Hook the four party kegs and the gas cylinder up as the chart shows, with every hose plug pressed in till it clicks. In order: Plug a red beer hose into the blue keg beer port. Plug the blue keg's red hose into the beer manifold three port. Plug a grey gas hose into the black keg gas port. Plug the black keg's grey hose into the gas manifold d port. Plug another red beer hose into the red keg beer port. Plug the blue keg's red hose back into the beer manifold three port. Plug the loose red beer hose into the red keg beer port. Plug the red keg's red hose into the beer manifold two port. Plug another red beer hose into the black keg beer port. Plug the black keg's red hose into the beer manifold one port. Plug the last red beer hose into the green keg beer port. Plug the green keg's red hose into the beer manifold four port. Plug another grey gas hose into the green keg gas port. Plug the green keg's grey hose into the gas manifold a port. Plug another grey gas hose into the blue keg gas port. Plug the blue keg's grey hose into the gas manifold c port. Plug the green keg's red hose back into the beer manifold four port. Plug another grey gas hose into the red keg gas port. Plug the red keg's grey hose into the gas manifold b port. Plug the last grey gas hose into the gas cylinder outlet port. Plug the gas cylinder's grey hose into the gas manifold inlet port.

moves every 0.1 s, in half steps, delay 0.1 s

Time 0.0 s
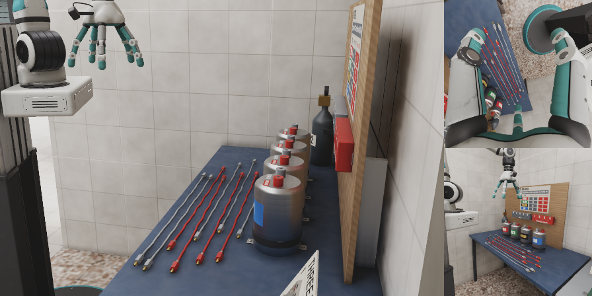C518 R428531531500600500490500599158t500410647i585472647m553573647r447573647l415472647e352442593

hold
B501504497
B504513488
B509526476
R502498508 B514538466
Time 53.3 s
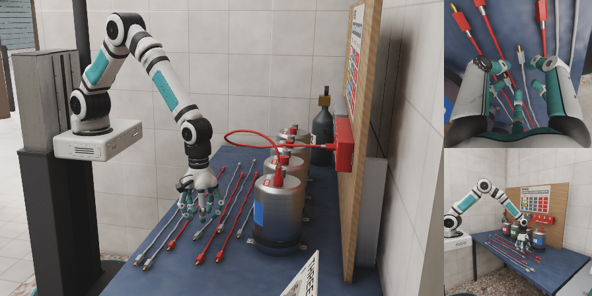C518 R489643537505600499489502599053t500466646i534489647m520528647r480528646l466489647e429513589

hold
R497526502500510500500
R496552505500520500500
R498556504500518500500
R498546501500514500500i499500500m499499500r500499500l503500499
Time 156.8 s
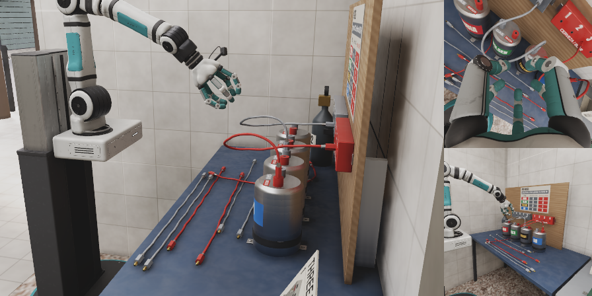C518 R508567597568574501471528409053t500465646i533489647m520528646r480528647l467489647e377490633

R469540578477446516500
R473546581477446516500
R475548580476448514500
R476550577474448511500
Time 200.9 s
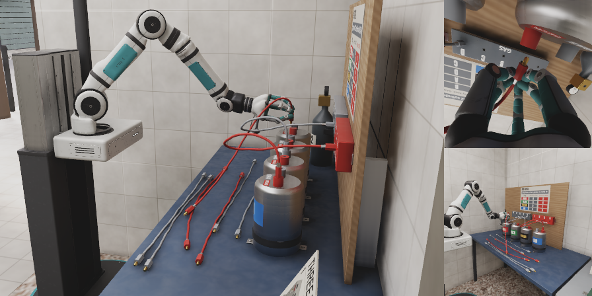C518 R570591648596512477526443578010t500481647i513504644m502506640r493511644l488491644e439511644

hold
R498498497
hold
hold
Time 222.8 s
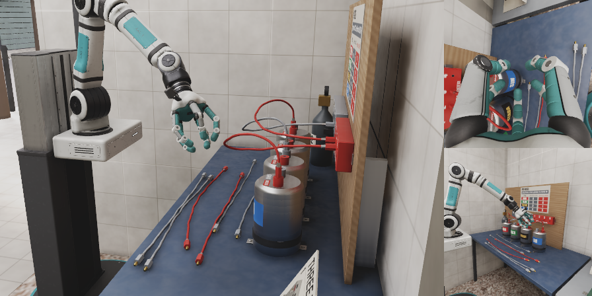C518 R489586522532574441480566572054t500465647i533489647m521528646r479528647l467490647e400492617

R510610446538522522500
R511610447541518515500
R510612454543516510500
R508614463542514505500
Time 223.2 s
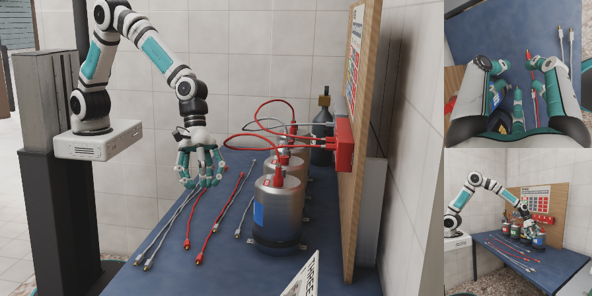C518 R490612511510592463485538591054t500465647i533489647m521528646r479528647l467490647e419504596

R504610472540510502500
R501596486533506501500
R500576496523504500500
R497548499513502499500
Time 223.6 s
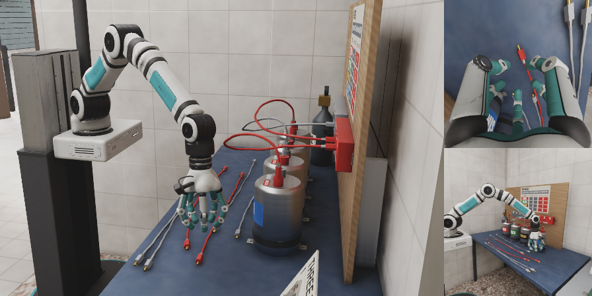C518 R491636505504600492492509599054t500465647i533489647m521528646r479528647l467490647e430523577

R498522501506502499500
R498506501
hold
hold
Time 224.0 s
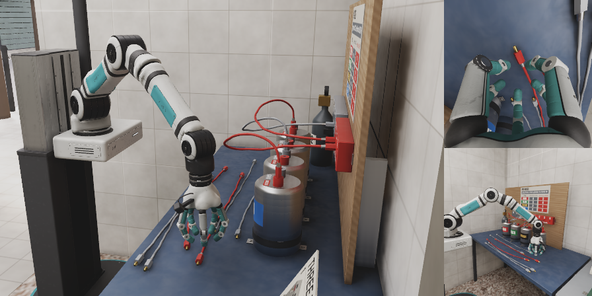C518 R491644505504600499494502600054t500465647i533489647m521528646r479528647l467490647e432529573

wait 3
R499496503
hold
hold
R498524504500492500500
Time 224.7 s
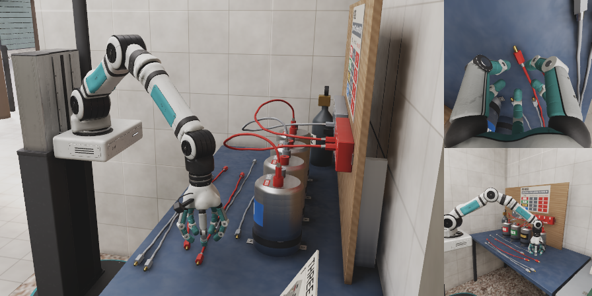C518 R491644505504600498494502600054t500465647i533489647m521528646r479528647l467490647e432529573

R496550505500486500500
R496556505500486500500
R495546503499490498500t500502500i498501500m499499500r501499500l502501500
R497534502499494498500t500505500i495502500m497497500r503496500l505502500
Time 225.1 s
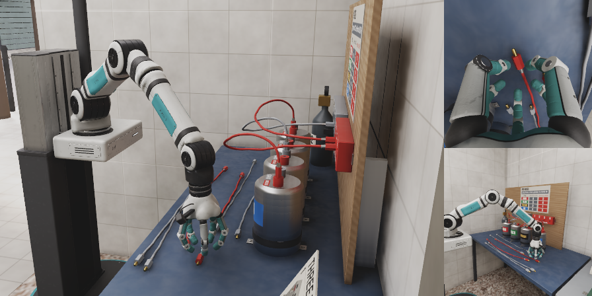C518 R491652506504600499486502599054t500465647i533489647m521528646r479528647l467490647e433533571

R497524502t500505500i495502500l505502500
R498510501t500505500i495502500m497497500r503496500l506501500
Rt500505500i495501500m498496500r503496500l506501500
Rt500505500i495501500m498496501r503496500l506502500
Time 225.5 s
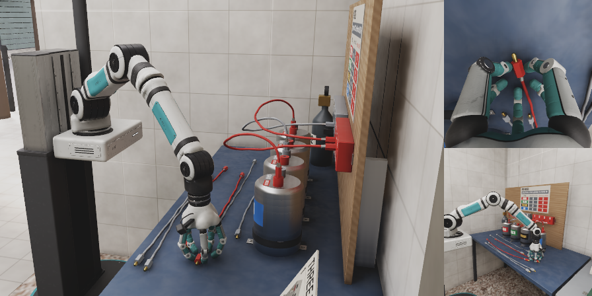C518 R490658506505600499483502599045t500470647i528491647m518525646r482524647l472491647e434535570

Rt500505500i500499500r503496500l506502500
Rt500506500i501499500m497496500r503496500l506502500
Rt500507500m497496500r503496500l506502500
Rt500507499m497496500r503496500l506502499
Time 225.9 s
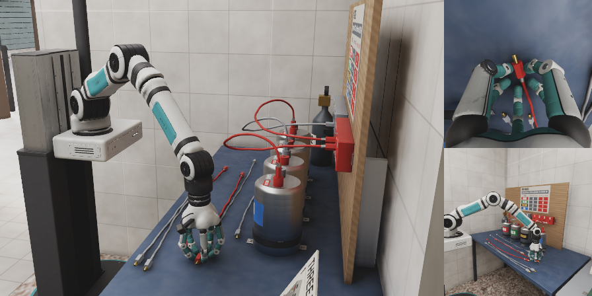C518 R490658506505600499483502599035t500474648i527492647m516521647r485520647l479493647e434535570

Rt500508499m497496500r503496500l506502499
Rt500508499m497496500r503496500l506502500
Rt500508499m497496500r503496500
Rt500509498m498498500r504495500l505502500
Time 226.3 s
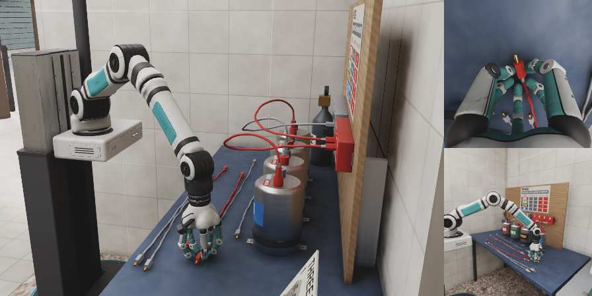C518 R491658506505600499483502599025t500479648i529493647m513518647r489515647l486495647e434535570

Rt500509498m499500500r504495500l506502500
R499504503t500509498r504495499l506502499
Rt500510498r504495499l507502502
Rt500510498m499499499r504494499l507503501
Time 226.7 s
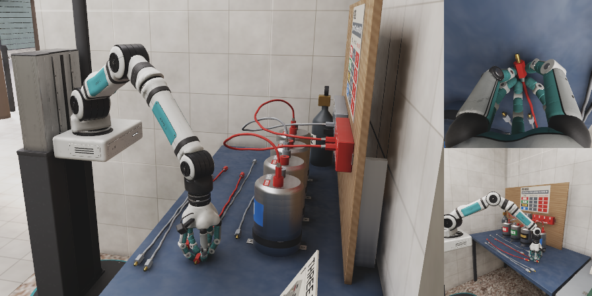C518 R491657506505600498483502599019t500484649i530494647m513518647r492511648l491497648e434535570

Rt500511498r504494500l508503499
Rt500512497r504492501
Rt500513497r504491499
Rt500514496i496498499l504502498
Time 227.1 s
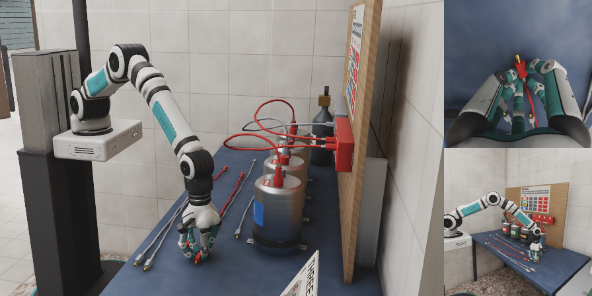C518 R491657506505600498483503599016t500487651i530494647m515520648r495510650l494498650e434535570

Rt500516491i487501496m491489494r508486493l513505493
R496506505t500522486i480503491m486482489r513478486l523508486
R494500506t500526483i475505488m483478485r517473481l528509481
R496484505t500525484
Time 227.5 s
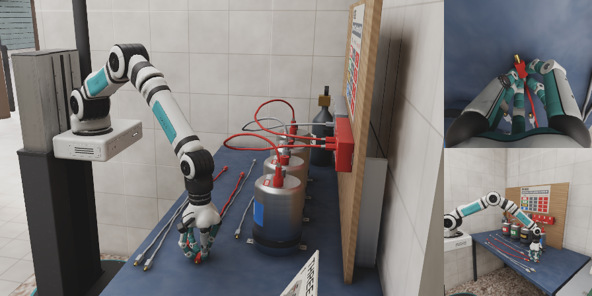C518 R491657506505600498483503599013t500489651i529494647m515519648r498508651l496498649e434535570

R498464504t500525485l525509483
R498444501
R498436501
R498450501
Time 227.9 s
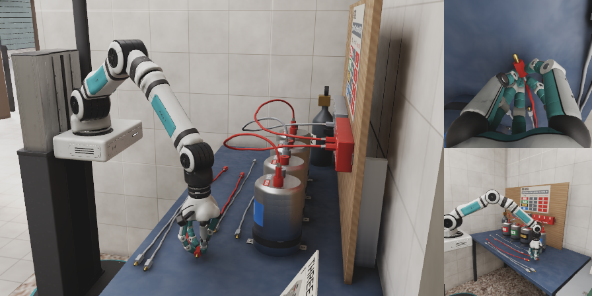C518 R491650506505600499483502599012t500489650i528493647m515518648r500508650l498499648e433531572

R498472501
R498488501
hold
hold
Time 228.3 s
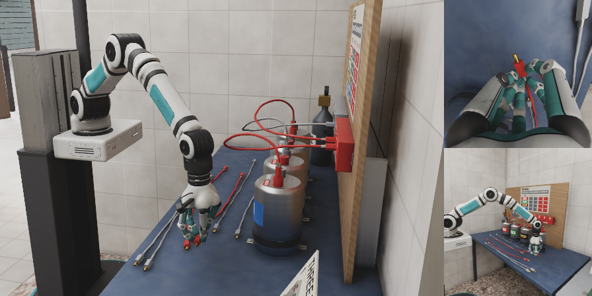C518 R490643506505600499483502599012t500489650i528493647m515518648r500508650l498499648e431528574

R490484515500510496500t500527483i473507486m481477483r516470479l528510480
R480468530498522489500t500532478i466509480m477472476r521464470l535512471
R470450543497532483500t500533477i465509479m476471475r521463469l536513470
R464440553497540479500r521463468
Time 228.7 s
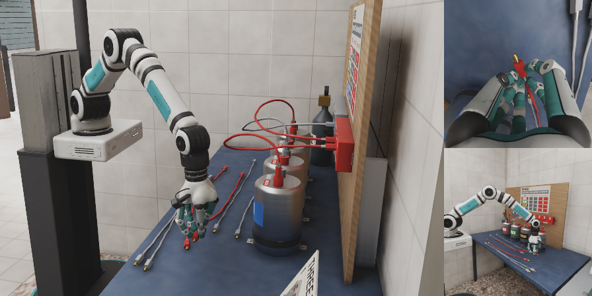C518 R489640509509600498491503600011t500490650i528493646m515517648r500508650l498499648e428522577

R462432562496546474500l535512470
R462430569495548473500
R468432577495548473500
R478432585494546471500
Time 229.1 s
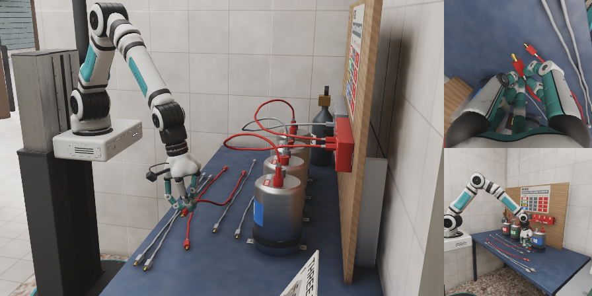C518 R481626522525596488526505597010t500490650i524495645m515516647r500508650l500500647e414504592

R490434594494542466500
R504438602495540464500
R521448606497536463500
R535456607498532462500
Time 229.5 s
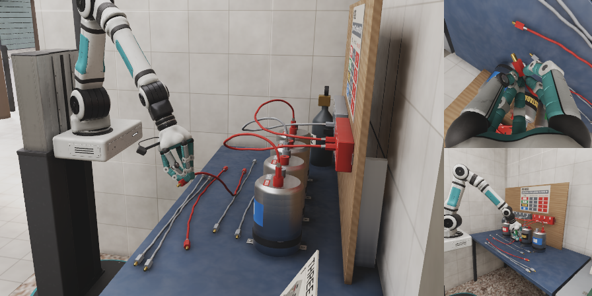C518 R480612542542586472557499582010t500490650i524495645m515516647r500508650l500500647e399492615

R545464604500526461500
R552468601505522460500
R563468604507520461500
R572466606511520459500
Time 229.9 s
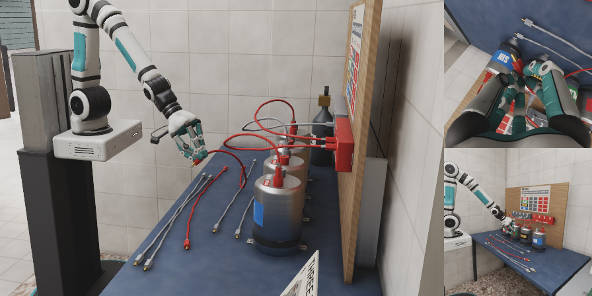C518 R489603564558571461570480568010t500490650i524495645m515516647r500508650l500500647e388490627

R586470587512524458500
R600476555512528458500
R595488512513526460500
R580496474513522462500
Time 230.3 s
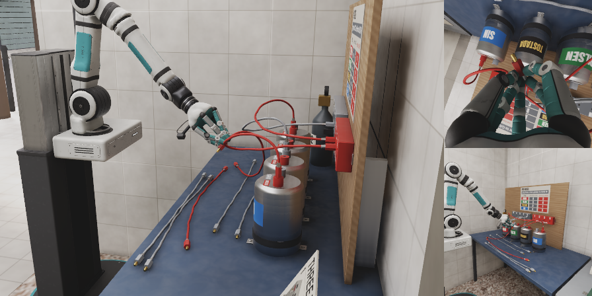C518 R508597582569555453572453551010t500490650i524495645m515516647r501508650l500500647e395490627

R566496454513516462500
R562496452513510460500
R562496452512508458500
R562496452512508458500
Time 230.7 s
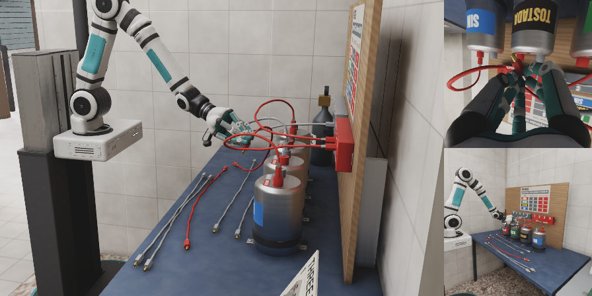C518 R524596575576539448561429536010t500490650i524495645m515516647r501508650l500500647e412494623

R559492451512508458500
R559490451511508459500
R556488453511508459500
R552484458510506462500
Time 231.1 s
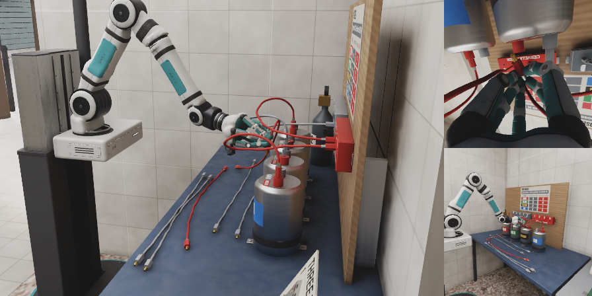C518 R539594565582519445537411525010t500490650i524495645m515515647r501508650l500500647e427502617

R537486472507504473500
R520490483505504485500
R507492491503502494500
R501496497501500497500
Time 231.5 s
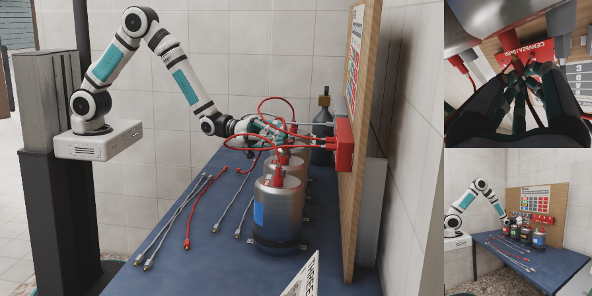C518 R547591558582505443519404519010t500490650i525495645m515515647r501508650l500500647e436508613

hold
hold
hold
hold
